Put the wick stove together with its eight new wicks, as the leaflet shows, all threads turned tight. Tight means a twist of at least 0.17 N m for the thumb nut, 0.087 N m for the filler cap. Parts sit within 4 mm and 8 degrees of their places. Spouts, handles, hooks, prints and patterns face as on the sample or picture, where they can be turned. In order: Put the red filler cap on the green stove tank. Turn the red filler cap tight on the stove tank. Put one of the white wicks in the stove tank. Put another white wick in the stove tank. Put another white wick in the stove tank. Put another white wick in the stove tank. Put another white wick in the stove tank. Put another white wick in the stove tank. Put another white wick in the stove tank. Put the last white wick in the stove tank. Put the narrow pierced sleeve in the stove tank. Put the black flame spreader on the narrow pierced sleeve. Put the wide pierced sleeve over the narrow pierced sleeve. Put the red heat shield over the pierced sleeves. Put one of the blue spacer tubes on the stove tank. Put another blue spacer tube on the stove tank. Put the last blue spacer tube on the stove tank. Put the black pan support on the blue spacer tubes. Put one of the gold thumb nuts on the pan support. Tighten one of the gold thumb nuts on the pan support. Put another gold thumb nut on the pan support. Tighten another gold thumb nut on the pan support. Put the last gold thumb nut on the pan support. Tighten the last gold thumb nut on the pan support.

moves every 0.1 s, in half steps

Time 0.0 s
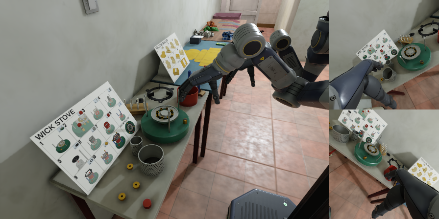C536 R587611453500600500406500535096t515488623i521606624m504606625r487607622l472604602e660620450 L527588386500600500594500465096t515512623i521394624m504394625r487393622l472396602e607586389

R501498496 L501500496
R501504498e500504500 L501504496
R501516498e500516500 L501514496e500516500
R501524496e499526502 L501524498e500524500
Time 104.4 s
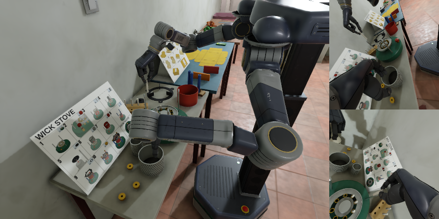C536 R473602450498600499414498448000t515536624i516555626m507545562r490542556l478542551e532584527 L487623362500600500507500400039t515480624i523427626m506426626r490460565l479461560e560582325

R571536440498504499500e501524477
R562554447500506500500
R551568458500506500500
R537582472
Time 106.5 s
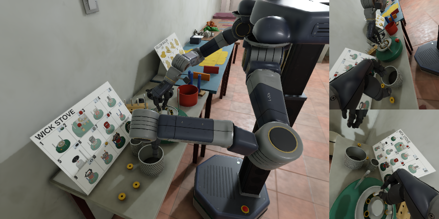C536 R489634436497600496411495454000t515536624i516555626m507545562r490542556l478542551e541603522 L487623362500600500507500400039t515480624i523427626m506426626r490460565l479461560e560582325

R504528501
R504530501
R501532503
R501532503e507506503
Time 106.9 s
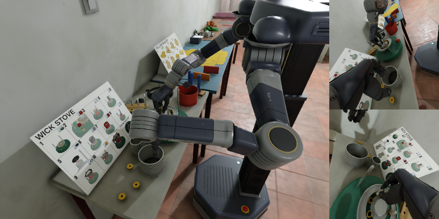C536 R489640436497600496411495454000t515536624i516555626m507545562r490542556l478542551e543605522 L487623362500600500507500400039t515480624i523427626m506426626r490460565l479461560e560582325

R503532503
R504528501
R504518501
hold
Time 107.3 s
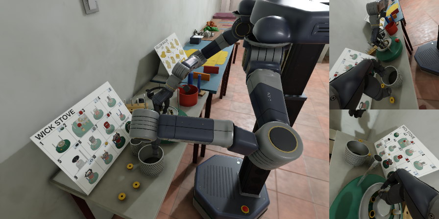C536 R489644436496600496411495454000t515536624i516555626m507545562r490542556l478542551e545606522 L487623362500600500507500400039t515480624i523427626m506426626r490460565l479461560e560582325

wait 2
R502504501t501506498i501494498
R504500501t500501500i500501500
R503498503t500499500i500501500
R501494503t500497500i500502500
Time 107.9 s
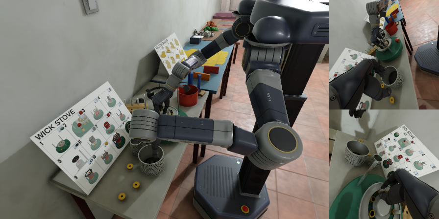C536 R489644436497600496411496454000t515536624i516557626m507545562r490542556l478542551e544606522 L487624362500600500507500400039t515480624i523427626m506426626r490460565l479461560e559582325

R502476501t500496500i499503500
R501452503t500493500i499508499m500500502r500499502l500499501
R496426509500498500500t500496500i499507499m500497504r500497503l501498505
R490412520500496500500i499504500m500500505r500499506l500499503e469454513
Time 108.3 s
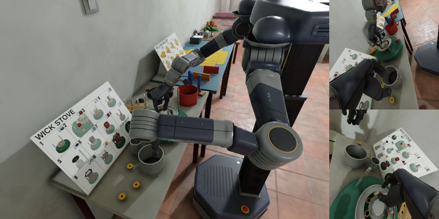C536 R489636436497600497412496454008t515530624i515562625m507545564r490541557l478541552e541603523 L487623362500600500507500400039t515480624i523427626m506426626r490460565l479461560e560582325

R476412538500494500500i500501500m500500504r500500504l501498503
R463424556503494499500m500500507r500499503l501498503
R453444570503494499500r500500502
R448460578501494498500m500500505r500500502l500500502
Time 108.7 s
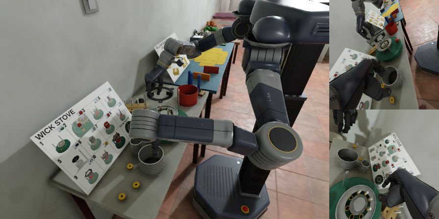C536 R481617448497600498414497449009t515529624i515565625m507543572r490540563l479538557e538593529 L487623362500600500507500400039t515480624i523427626m506426626r490460565l479461560e560582325

R443476583501494498500r500500502
R441488584r500500502l500500501
R440498586500496500500l500500502e511486528
R443508585500494500500e508486523
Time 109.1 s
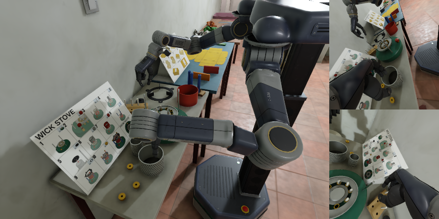C536 R467614467499600498416498446010t515529624i515565625m507543574r490540565l479539559e540590536 L487623362500600500507500400039t515480624i523427626m506426626r490460565l479461560e560582325

R443522583502494501500e507494514
R448536578502494501500e504500506
R453556570502496501500
R462572558502496501500
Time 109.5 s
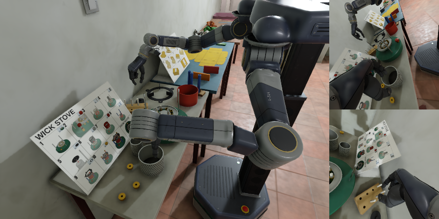C536 R455623484499600499418499442010t515529624i515565625m507543574r490540566l478539560e542590538 L487624362500600500507500400039t515480624i523427626m506426626r490460565l479461560e560582325

R473586541502494501500
R483590528500494500500
R494576515
R500554506502498501500
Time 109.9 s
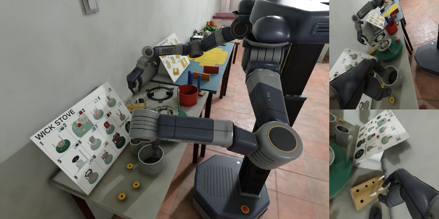C536 R451641490500600499420499439010t515529624i515565625m507543574r490540566l478539560e543596534 L487624362500600500507500400039t515480624i523427626m506426626r490460565l479461560e560582325

R501528503
hold
R504500501
hold
hold
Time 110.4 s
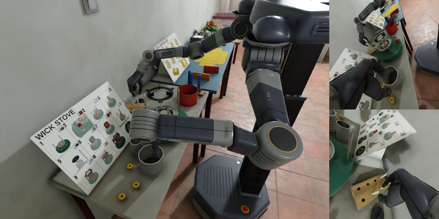C536 R450645491500600500421500439010t515529624i515565625m507543574r490540566l478539560e543597533 L487623362500600500507500400039t515480624i523427626m506426626r490460565l479461560e560582325

hold
R503516499e498500499
R503534499
R504538501
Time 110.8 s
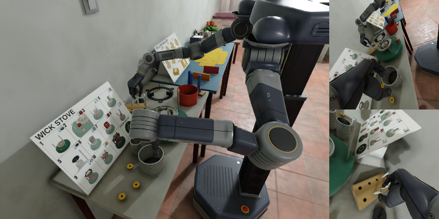C536 R451650490500600500421500439010t515529624i515565625m507543574r490540566l478539560e543598533 L487624362500600500507500400039t515480624i523427626m506426626r490460565l479461560e560583325

R504532501
R502518501
hold
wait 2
Rt500505500i500496500
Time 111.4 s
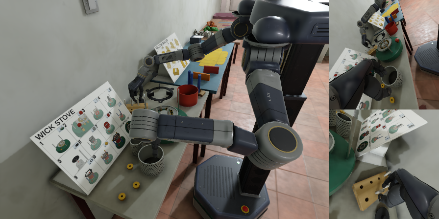C536 R450654490500600500421500439010t515529624i515565625m507543574r490540566l478539560e544599532 L487623362500600500507500400039t515480624i523427626m506426626r490460565l479461560e560582325

hold
R504500501i500496500
Rt500504500i500496500
Rt500504500i500496500
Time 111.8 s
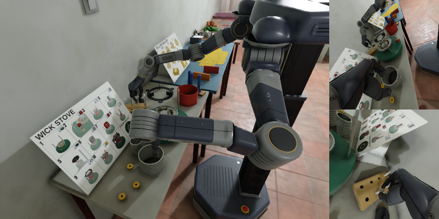C536 R451654490500600500421500439002t515535624i516560625m507543574r490540566l478539560e544600532 L487624362500600500507500400039t515480624i523427626m506426626r490460565l479461560e560582325

Rt500504500i500496500
Ri500499500
Rt501503499i501496499l501500499
Rt501507497i502492497m500500497r500501498l501500498
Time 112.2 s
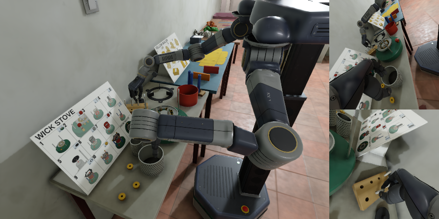C536 R451654490500600500421500439000t515537624i516558626m507543574r490540566l479539559e544599532 L487624362500600500507500400039t515480624i523427626m506426626r490460565l479461560e560582325

Rt501509497i502490497r500500497l501500497
R502486501t500510497i501490497m500500497r500500497
R502466501t501510497m500500497r500500497l501500497
R504442501m500500497r500500497
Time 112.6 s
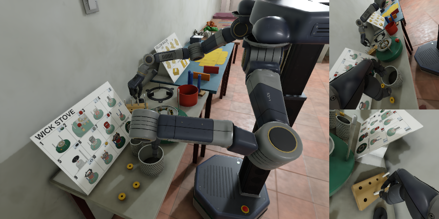C536 R451649490500600500421500439000t515538624i516557626m507544570r490540562l479539556e544599533 L487624362500600500507500400039t515480624i523427626m506426626r490460565l479461560e560582325

R504424500i502490496m500500497r500500497l500500498
R510412497m500500497r500500497l500500498e490466520
R519406490m500500497l500500498e493464523
R532408478m500500497r500501498l500501498e498472521
